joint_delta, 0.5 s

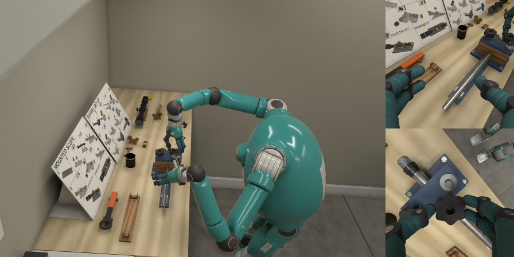R joints 109 26 -69 74 95 -97 -84, 492 49 144, -4 -1 -100, -91 42 3, 38, tips 0 -28 145, 12 27 146, -12 27 146. L joints 27 44 36 130 77 -96 83, 446 325 199, 67 -47 -57, -58 -82 0, 72, tips 0 45 145, 12 -44 147, -12 -44 146. Torso joints 450. Base. Camera 52 1556 1186, 20 -84 -50, -96 -27 7

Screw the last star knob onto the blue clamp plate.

R486536502563497499518485t500524492i500482494m500482495 L500500500501500500501501t500501500i500500500m500500500 B500500500
